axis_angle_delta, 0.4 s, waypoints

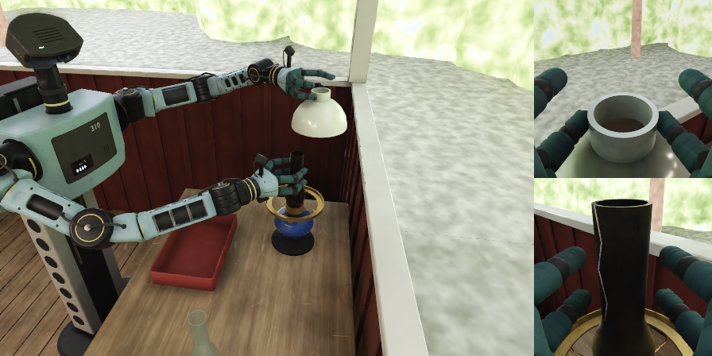R 692 158 1080, 54 84 0, 84 -54 0, 50, tips 19 -33 131, 19 33 131, -19 33 131, -19 -33 131. L 711 297 1277, 94 -35 0, -35 -94 0, 78, tips 19 47 131, 19 -47 131, -19 -32 132, -19 32 132. Base. Camera 930 -636 1600, -31 78 -55, 93 37 0

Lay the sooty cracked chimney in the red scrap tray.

right position: 0.0 0.0 0.0; gripper: 3.4; thumb: 0.0 0.9 0.0; index: 0.0 -0.8 0.0; middle: 0.0 -0.8 0.0; ring: 0.0 0.8 0.0
left position: 0.0 0.0 0.1; gripper: 7.8; thumb: 0.0 0.0 0.0; index: 0.0 0.0 0.0; middle: 0.0 1.1 -0.2; ring: 0.0 -1.1 -0.2
base: 0.0 0.0 0.0
